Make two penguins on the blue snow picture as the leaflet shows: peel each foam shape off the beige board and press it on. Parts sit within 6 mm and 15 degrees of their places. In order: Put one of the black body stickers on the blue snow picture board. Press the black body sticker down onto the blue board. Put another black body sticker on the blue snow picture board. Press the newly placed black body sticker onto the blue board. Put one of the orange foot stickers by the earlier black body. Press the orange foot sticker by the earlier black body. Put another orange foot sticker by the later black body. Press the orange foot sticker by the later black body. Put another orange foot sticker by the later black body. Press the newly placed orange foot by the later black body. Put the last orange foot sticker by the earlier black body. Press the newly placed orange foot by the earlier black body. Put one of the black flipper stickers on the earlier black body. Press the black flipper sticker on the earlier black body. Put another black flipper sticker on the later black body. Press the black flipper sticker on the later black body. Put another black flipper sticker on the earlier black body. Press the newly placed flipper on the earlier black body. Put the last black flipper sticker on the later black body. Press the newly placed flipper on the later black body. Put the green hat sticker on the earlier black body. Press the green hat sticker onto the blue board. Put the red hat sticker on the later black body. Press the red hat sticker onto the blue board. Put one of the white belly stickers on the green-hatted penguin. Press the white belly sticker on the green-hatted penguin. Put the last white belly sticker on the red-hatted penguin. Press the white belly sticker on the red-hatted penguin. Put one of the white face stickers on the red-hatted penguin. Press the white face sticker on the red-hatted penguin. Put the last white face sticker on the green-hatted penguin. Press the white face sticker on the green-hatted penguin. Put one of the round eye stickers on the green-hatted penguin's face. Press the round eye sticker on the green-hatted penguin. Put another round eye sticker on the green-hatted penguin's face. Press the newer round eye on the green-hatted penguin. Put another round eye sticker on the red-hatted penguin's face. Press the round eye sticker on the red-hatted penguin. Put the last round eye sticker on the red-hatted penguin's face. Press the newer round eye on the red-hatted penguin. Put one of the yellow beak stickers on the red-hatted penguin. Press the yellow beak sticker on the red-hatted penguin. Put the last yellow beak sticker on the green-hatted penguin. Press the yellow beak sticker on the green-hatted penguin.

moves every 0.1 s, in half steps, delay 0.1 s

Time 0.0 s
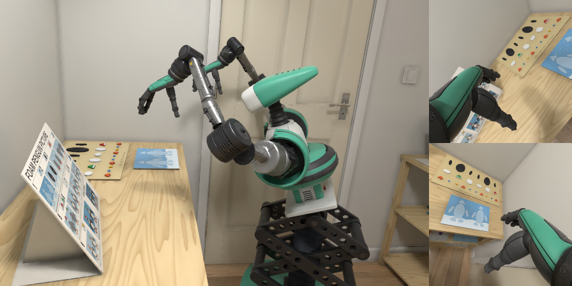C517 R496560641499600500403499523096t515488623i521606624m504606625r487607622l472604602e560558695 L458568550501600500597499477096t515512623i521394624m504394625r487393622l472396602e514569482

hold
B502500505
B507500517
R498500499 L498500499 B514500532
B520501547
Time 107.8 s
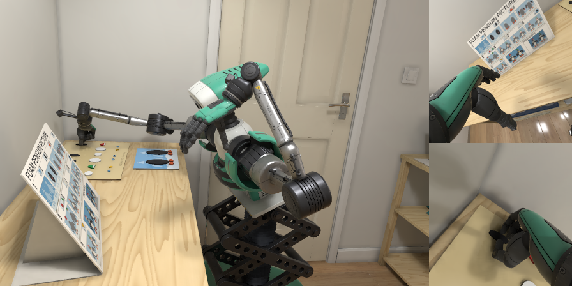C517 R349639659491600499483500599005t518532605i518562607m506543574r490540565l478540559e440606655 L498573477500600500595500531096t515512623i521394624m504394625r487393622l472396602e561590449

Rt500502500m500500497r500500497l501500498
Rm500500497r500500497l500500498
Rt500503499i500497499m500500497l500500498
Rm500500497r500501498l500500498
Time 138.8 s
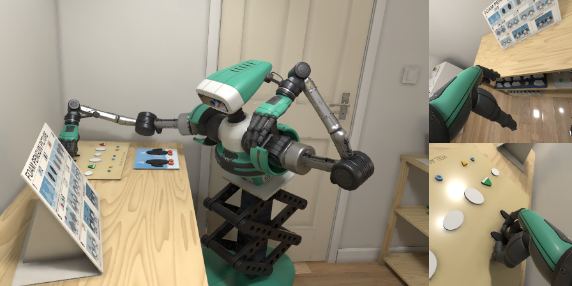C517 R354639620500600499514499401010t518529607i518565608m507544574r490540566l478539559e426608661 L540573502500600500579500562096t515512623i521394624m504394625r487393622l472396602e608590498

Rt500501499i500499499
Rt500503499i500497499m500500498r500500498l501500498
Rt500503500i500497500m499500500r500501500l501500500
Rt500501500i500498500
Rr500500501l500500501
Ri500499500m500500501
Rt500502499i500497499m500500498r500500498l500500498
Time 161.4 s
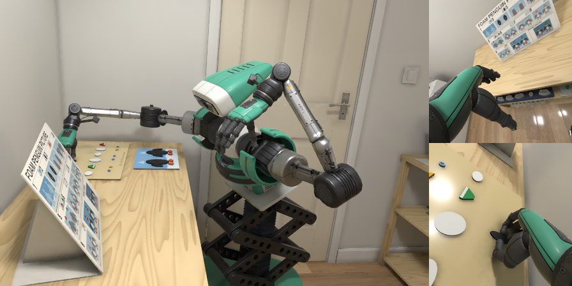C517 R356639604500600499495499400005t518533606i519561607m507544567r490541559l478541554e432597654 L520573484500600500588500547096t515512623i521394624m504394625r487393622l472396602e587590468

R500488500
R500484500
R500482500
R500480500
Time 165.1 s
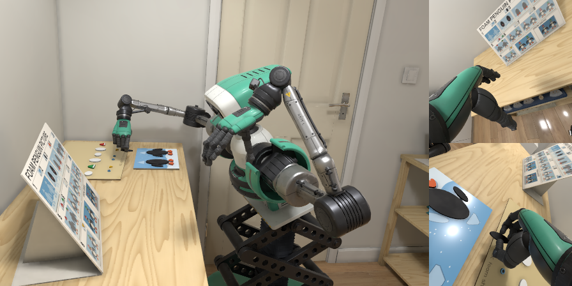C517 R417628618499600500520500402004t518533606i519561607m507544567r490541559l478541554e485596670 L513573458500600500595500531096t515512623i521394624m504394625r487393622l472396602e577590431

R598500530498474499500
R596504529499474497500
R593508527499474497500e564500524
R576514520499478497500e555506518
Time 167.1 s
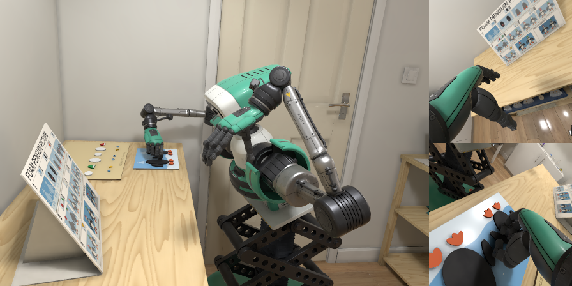C517 R444638626501600499544499410004t518533606i519561607m507544567r490541559l478541554e506596678 L513573458500600500595500531096t515512623i521394624m504394625r487393622l472396602e577590431

hold
Rt500498500m500500503r500500502l500500502
R500498500i499501500m500499505r500499504l501498503
R500490500505500503500m500500505r500499505
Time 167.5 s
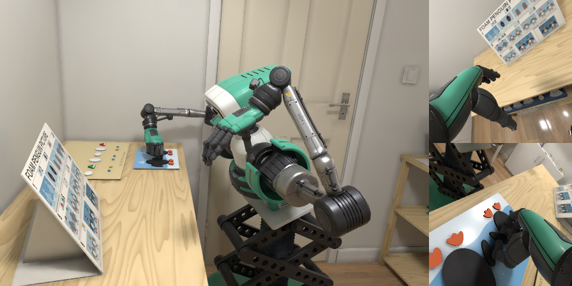C517 R444638626501600499544499410007t518531606i519563607m507544568r490541561l478541555e506596678 L513573458500600500595500531096t515512623i521394624m504394625r487393622l472396602e577590431

R499482502511502505500m500500504r500499503l501499503
R495486511511500505500r500500502l500500502
R488496521509500504500r500500502
R490504518505500503500m500500501l500500501
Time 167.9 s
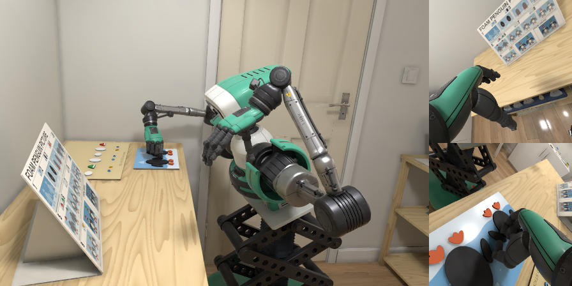C517 R443635628497600506544506410008t518531606i518563607m507544573r490540565l479539558e506596678 L513573458500600500595500531096t515512623i521394624m504394625r487393622l472396602e577590431

R497510508
R502512501
R500510500
R500508500
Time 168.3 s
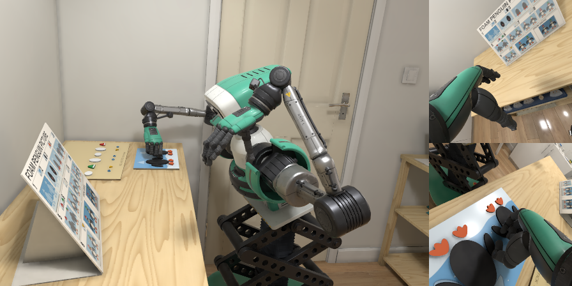C517 R442637629496600507543508410008t518531606i518563607m507544574r490540566l479539559e506596678 L513573458500600500595500531096t515512623i521394624m504394625r487393622l472396602e577590431

R500508500
Ri500501501
hold
Ri500501503
Ri499502503
R499504502
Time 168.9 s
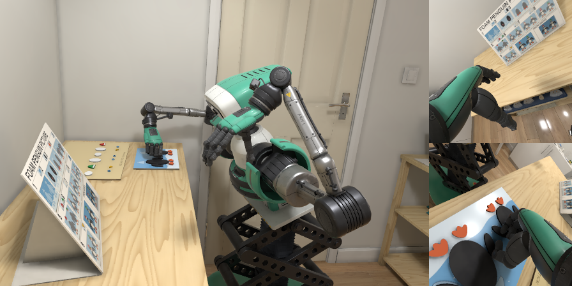C517 R442638629496600507544508410007t518531606i518562606m507544574r490540566l479539559e506596678 L513573458500600500595500531096t515512623i521394624m504394625r487393622l472396602e577590431

R499494502
R497482501t500497501i499506503
R485468490500502500500t499491500i498511501
R469462479500506500500t499490501i499510499
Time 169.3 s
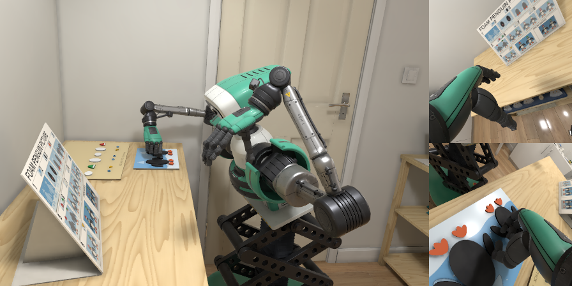C517 R441634629496600507543508410014t518527606i517569609m507544574r490540566l479539559e504596677 L513573458500600500595500531096t515512623i521394624m504394625r487393622l472396602e577590431

R442466461498510499500t499492501i500506498
R420474448497512498500t499496500i500501499
R410482441496514499500
R408488440497514501500
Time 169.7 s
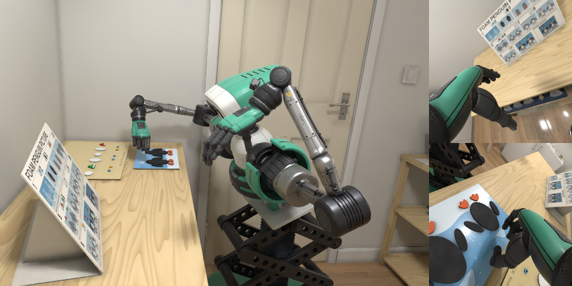C517 R428629620498600505537506407024t516520607i516574608m507544574r490540566l479539559e493596673 L513573458500600500595500531096t515512623i521394624m504394625r487393622l472396602e577590431

R408492440497514501500e417496448
R406496439497516501500e425494444
R406498439497516501500e425494437
R406504439497516501500e429498430
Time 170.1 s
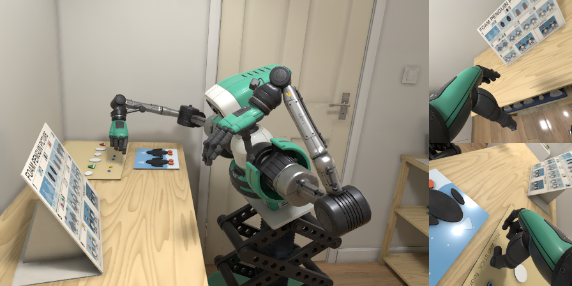C517 R409627607500600503526503404024t516519606i516574608m507544574r490540566l479539559e475596662 L513573458500600500595500531096t515512623i521394624m504394625r487393622l472396602e577590431

R406508439496516502500e431498424
R410510441496514502500e441496419
R428520453498512503500
R450524466499508502500
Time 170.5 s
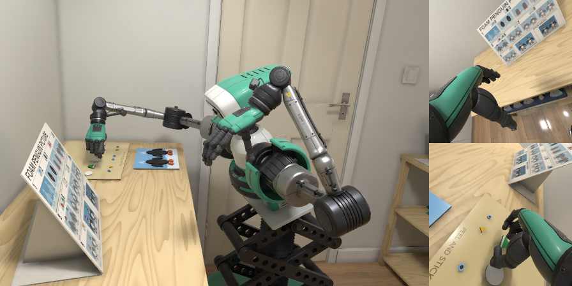C517 R390629594501600500516500401024t516519606i516574608m507544574r490540566l479539559e460595646 L513573458500600500595500531096t515512623i521394624m504394625r487393622l472396602e577590431

R474518485499504502500
hold
hold
hold
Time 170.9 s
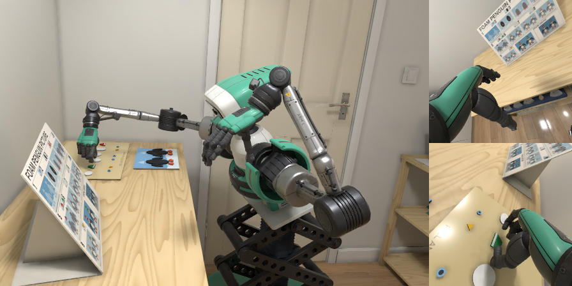C517 R385632591501600499513499401024t516519606i516574608m507544574r490540566l479539559e456596639 L513573458500600500595500531096t515512623i521394624m504394625r487393622l472396602e577590431

R500514500
R498528499501500503500
R498530499
R500522500
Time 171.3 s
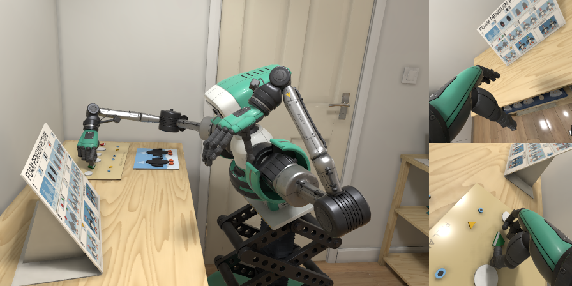C517 R385636591500600500513500401024t516519606i516574608m507544574r490540566l479539559e456597639 L513573458500600500595500531096t515512623i521394624m504394625r487393622l472396602e577590431

R502514501
R502508501
R500504500
R500502500
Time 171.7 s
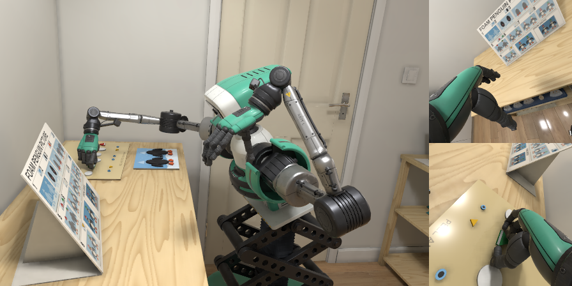C517 R385639591499600500513500401024t516519606i516574608m507544574r490540566l479539559e457599640 L513573458500600500595500531096t515512623i521394624m504394625r487393622l472396602e577590431

hold
Rt500502500i500497500
Rt501508500i501491500
Rt501507500i500499499
Rt500501499i500499498m500500499r500500498l500500499
